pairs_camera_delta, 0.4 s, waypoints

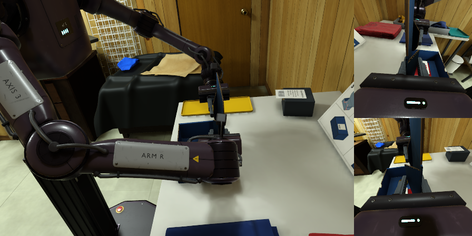R 129 46 733, 15 -27 95, 98 -6 -17, 33. L 138 -18 828, 0 77 -63, -99 9 11, 23. Base. Camera 1405, -15 -83 -54

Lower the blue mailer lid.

R: position x=+1 y=+0 z=-1 rotation rx=+0.1 ry=+0.2 rz=-0.4 grip=-18 | L: position x=+1 y=+0 z=-1 rotation rx=+0.6 ry=+0.0 rz=-0.3 grip=-9 | base forward=+0 left=+0 turn_left=+0.0
